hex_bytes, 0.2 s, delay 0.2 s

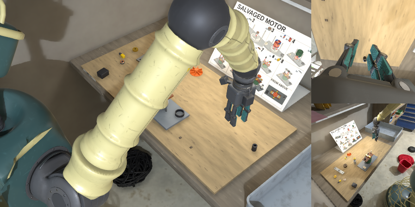R 255 938 885, -1 100 0, 88 1 47, 35. Base. Camera 1068, -2 70 71, 100 3 0

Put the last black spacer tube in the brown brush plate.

7368738EE8107FB849AED800800800
